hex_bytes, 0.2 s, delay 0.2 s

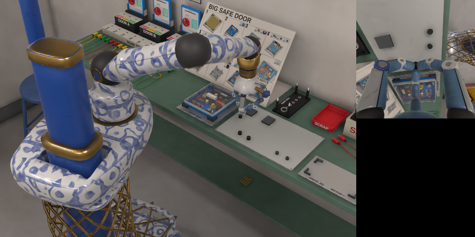R 221 988 1320, 2 100 -1, -99 2 -13, 8, tips 0 -11 133, 11 5 133, -11 6 133. Base. Camera 1061, -1 61 79, 100 2 0

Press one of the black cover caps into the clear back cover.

7079BC83E800800800FFF800800800800800800800800800800800800
